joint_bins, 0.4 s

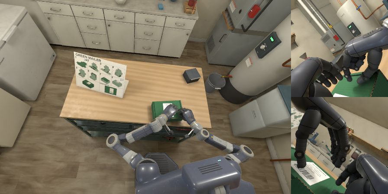R joints 69 64 -108 127 -15 -35 76, 481 -78 977, 63 34 -70, 61 33 72, 1, tips 15 36 124, 15 62 126, 7 44 74, -10 40 66, -21 39 59. L joints 43 61 -78 120 41 -49 28, 467 -22 1002, 36 -39 -85, -58 62 -53, 57, tips 16 -7 125, 21 -79 126, 4 -79 125, -12 -80 122, -27 -82 109. Torso joints 521. Base. Camera 108 287 1972, 45 -9 -89, -3 -100 9

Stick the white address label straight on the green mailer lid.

129 137 134 133 138 127 128 99 128 125 128 128 128 128 128 128 128 128 128 128 128 128 128 128 135 135 130 136 123 129 134 128 127 128 128 128 128 128 128 128 128 128 128 128 128 128 128 128 128 128
